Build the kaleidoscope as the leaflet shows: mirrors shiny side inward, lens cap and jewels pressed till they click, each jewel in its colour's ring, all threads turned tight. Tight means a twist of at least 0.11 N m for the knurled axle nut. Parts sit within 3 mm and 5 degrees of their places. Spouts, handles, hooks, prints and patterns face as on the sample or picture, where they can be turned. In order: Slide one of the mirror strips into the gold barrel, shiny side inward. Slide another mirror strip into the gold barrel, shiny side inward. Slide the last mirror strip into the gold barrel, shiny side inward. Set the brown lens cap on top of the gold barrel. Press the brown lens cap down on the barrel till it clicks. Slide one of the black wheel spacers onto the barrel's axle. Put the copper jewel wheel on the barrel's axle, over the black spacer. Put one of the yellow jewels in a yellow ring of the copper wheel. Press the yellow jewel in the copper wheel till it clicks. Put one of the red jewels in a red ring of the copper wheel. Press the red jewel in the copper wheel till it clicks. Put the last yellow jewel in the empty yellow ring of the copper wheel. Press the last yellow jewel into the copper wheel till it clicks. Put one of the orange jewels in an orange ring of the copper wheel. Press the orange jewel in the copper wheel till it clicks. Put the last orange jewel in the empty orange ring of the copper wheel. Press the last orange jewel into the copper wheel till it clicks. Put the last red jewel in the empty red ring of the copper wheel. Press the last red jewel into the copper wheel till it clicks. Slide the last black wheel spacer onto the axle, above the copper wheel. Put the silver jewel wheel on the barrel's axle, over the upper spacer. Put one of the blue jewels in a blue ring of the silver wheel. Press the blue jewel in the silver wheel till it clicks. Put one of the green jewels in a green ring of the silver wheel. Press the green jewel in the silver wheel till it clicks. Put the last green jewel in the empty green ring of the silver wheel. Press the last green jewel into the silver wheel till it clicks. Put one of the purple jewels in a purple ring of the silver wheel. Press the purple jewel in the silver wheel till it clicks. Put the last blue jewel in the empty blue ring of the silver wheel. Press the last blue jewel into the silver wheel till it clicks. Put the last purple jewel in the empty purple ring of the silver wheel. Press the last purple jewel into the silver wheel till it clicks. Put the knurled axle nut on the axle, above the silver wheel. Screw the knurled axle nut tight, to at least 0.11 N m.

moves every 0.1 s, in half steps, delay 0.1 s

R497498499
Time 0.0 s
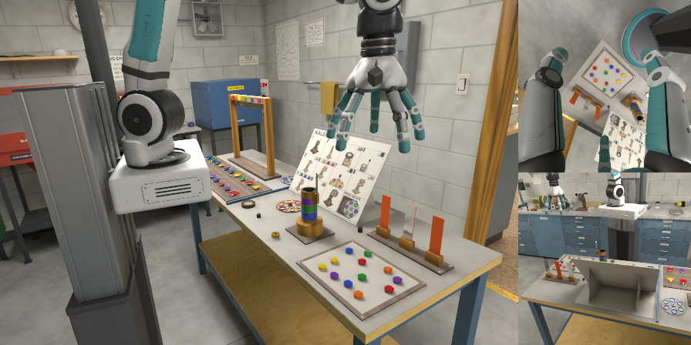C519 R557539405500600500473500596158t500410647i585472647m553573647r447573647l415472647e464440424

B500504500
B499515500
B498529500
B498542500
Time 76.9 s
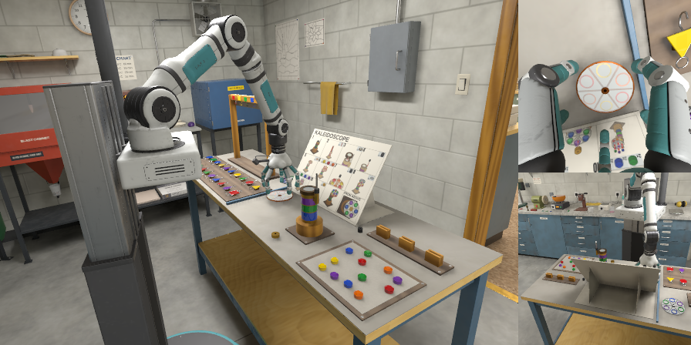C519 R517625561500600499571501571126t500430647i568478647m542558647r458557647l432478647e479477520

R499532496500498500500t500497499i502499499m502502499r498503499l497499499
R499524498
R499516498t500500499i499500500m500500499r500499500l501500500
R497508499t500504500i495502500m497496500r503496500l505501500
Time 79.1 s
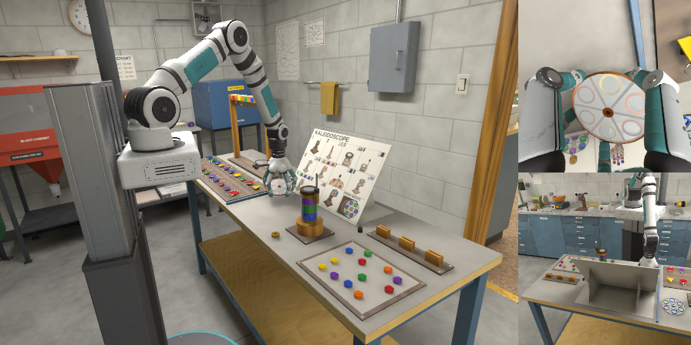C519 R517628562500600500569500572085t500444647i549485646m527538645r472539646l448484646e480480521

R499496496500502500500
R506490487502508499500
R515480476502518499500i490500499m499496500l514500498
R533464458504534499500
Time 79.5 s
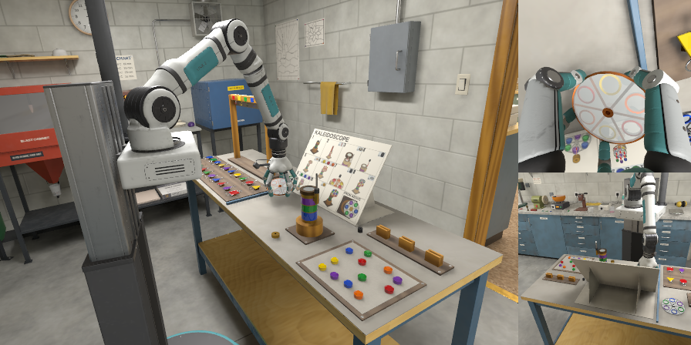C519 R518627560500600500572500569085t500444647i549484646m527537645r471539646l448484646e480479520

R546452441504550499500
R553444430504558499500
R555442428504560501500
R557440427504562501500
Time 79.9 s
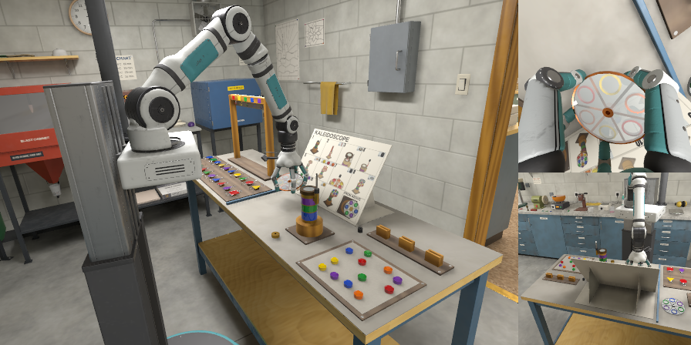C519 R528617548501600503592498538085t500444647i549484646m528537645r471539646l448483646e482472511

R557440427504562501500i489499499m498498500r501496500l515499498
R556442425504562501500
R558446425505562503500
R561452422505562503500
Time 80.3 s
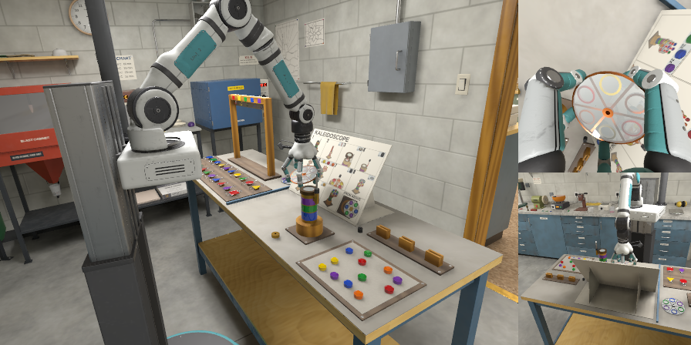C519 R542604530502600507599499487083t500446646i546481646m527538645r470538646l451482646e484463495

R563456421505562503500t500505499i495502499m500498500r502498499l509501498
R562464419505562503500t500502500i499502501m502500501r501499500l505501499
R564468419507564502500t499500500i502502501m503501501r500501500l503501499
R566476416508564504500t500499500i503502501m503502501r499502501l501501500
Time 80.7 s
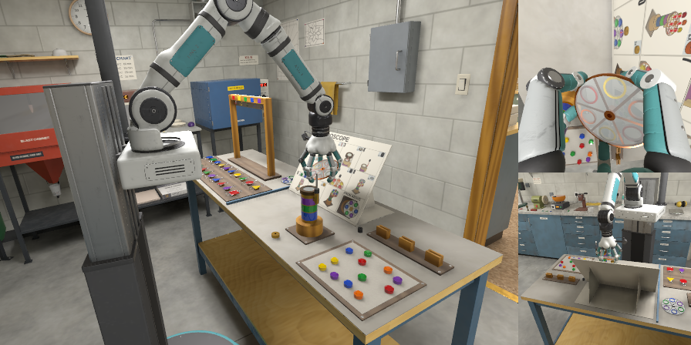C519 R554597516503599510585502448084t500447646i547482646m529538646r470539646l451482646e485461487

R565482414506562506500t500499500i502502500r499502500l500501500
R565490414506562506500t500499500m501501500r499502500l500501500
R568494415506562505500t500501500i497502499m498499499r503498499l503502499
R568496415506560505500t500504500i493503499m495495499r506494499l507503499
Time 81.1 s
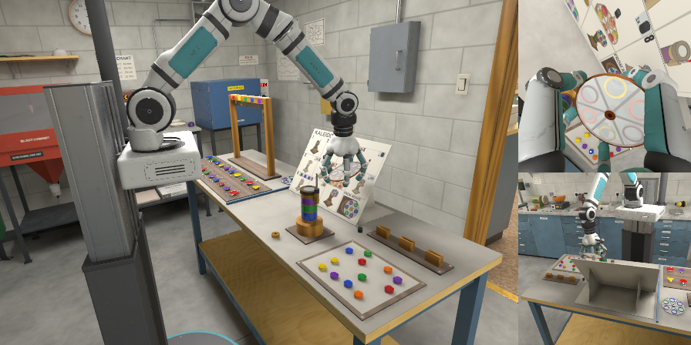C519 R571594496504599513546510412089t500445646i549484646m530540646r469541646l451483646e492465475

R565498414508560506500t500506499i490504498m494493498r507492498l509504498
R565500414509560508500t500501501i503499501m502503501r498503501l497500501
R568500415507560508500t500499500i506498501
R563500421506558506500
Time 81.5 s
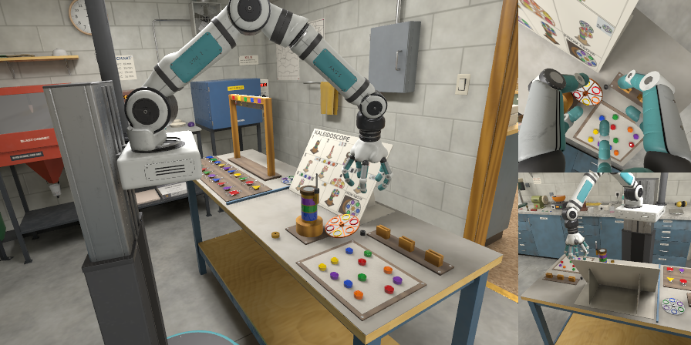C519 R584594480505598517508516402081t500449646i545485646m528538646r472538646l455486646e498470468

R537500451503536503500t500499500
hold
hold
R498498501500500500500
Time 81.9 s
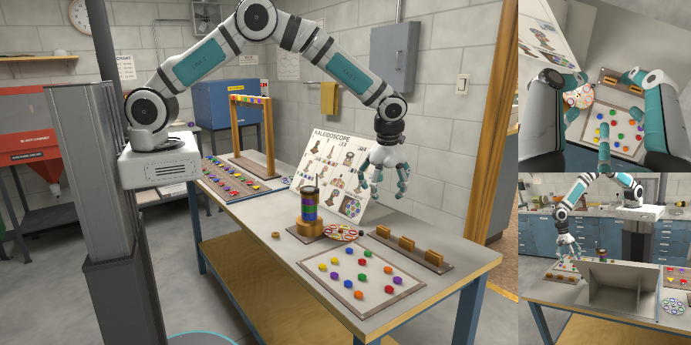C519 R591594471506598518486518403088t500447647i550484646m531542647r469542647l450484647e502476462

Rt500501500i499500500m499499500r501499500l501500500
R492502501498494501500t500505500i496501500m497496500r503496500l505501500
R479506507496486499500t500508500i493503500m495493500r505494500l508502500
R462516514491470499500t500510500i490503500m494491500r506492500l510503500
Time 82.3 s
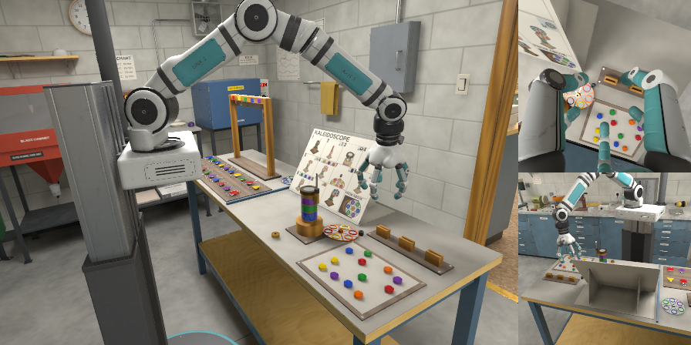C519 R590595471505598517489517402083t500450647i548484646m529540647r471540647l453485647e502476463

R447526519487456498500t500511500i489504500m493491500r507491500l511504500
R436534524485448500500t500511500i489504500m493491500r507490500l511504500
R435538525486444502500t500511500i489504500m493491500r507490500l512504500
R436544524484442503500t500511500i489503500m493490500r507490500l512504500
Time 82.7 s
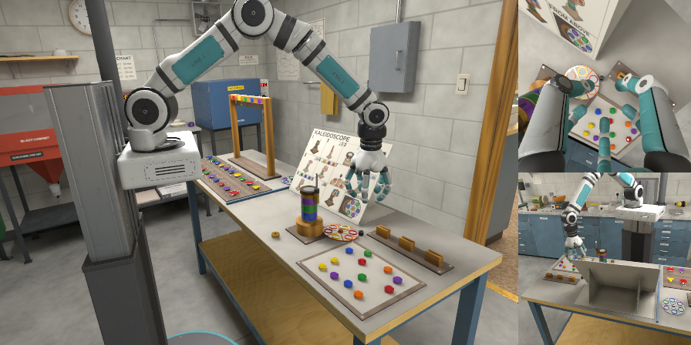C519 R579601476501600509522508403057t500464647i536489646m522529647r478530647l465489647e500473466

R438546522485442505500t500505500i491503500m496495500r503495500l506502500
R442548521487444506500t500505500i495501500m497496500r503495500l505501500
R449548518490448507500t500502500i499500500m498497499r502498499l503501499
R464540512494464506500t500505498i495502498m495493497r505494497l508502497
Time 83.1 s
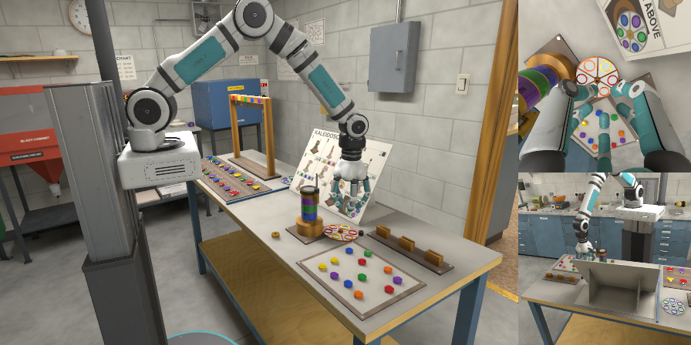C519 R566612480496600498560501420040t500472647i526491647m516522647r483522647l474491647e500473473

R483530505497484503500t500501500i499500500m499499500r501499500l501500500
R494518500i499501500
R497506499500500500500
hold
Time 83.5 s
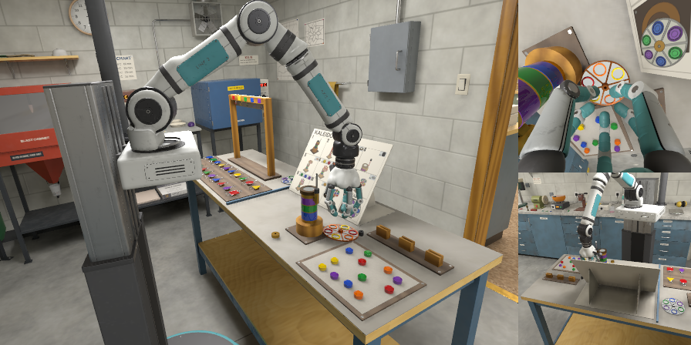C519 R562618482495600495569500428035t500474647i525492646m515520647r485520647l476492647e502476475

hold
R499512496t500501500m499499500r501499500l501501500
R498530494t500504500i496501501m498497500r502497500l504501500
R498552494t500503499i497501499m497496498r503496498l504502498
R498562492t500505498i494502497m496494497r504494497l507502497
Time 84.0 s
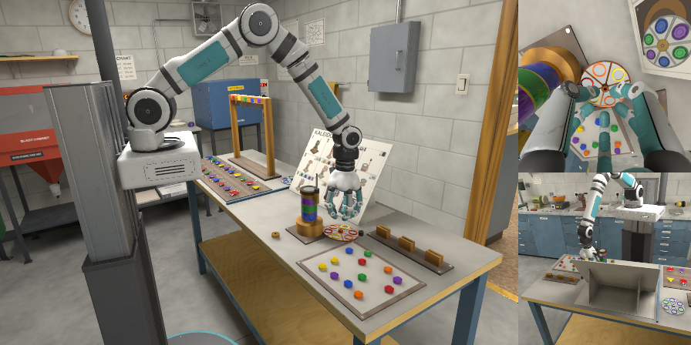C519 R562621481495600495569500428033t500475647i524492647m514520647r486520647l476492647e503478475

R496552495500500500500t500502500i498500500m500499500r501499500l501500500
R495534497t500502500i497501500m499498500r501498500l502501500
R495516497t500502499i496501499m498497499r502498499l503501499
Rt500499501i501500501m500501501r499501501l499500501
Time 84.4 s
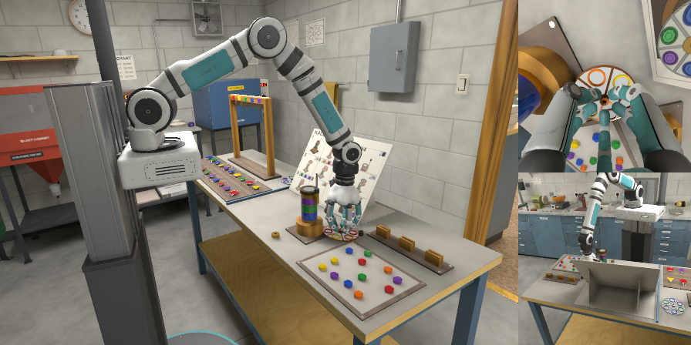C519 R562632480494600495569500428025t500479646i520493646m512516646r488517646l480494646e507486475

R499498498500500500500t500499501i502499501m502503501
Rt500499501i501499501m501501501r499501501l499499501
Rt500504501i496501501m498497501r502497501l503501501
Rt500505500l504501500
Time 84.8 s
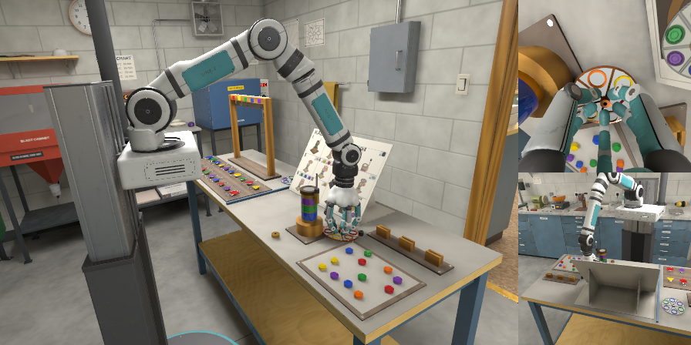C519 R562633480494600495569500428026t500478647i520493646m512517646r488517646l480494646e508487475

Rt500505500i495502500m497496500r503496500l505502500
Rt500506500i494502500m496495500r504495500l505502500
Rt500505500i494502500m496495500r504495500l505502500
Rt500505500i494502500m499499500r503495500l505502500
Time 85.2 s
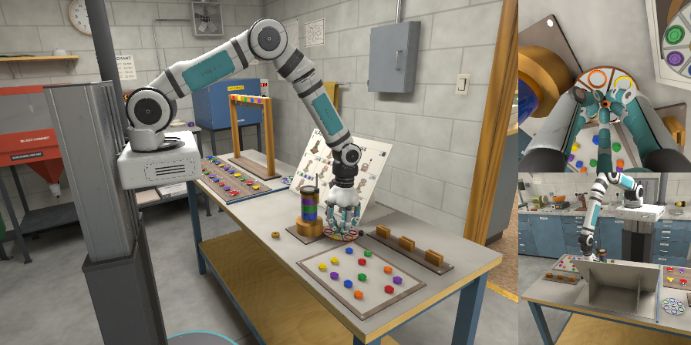C519 R562633480494600495569500428016t500484647i515495647m509513647r491513647l485495647e508487475

Rt500502499i498501499m498497498r502498499l502501499
Rt500505497i493502496m496493496r504494496l506502497
Rt500506497i492503495m494491495r505493495l507502496
Rt500506497m495492495
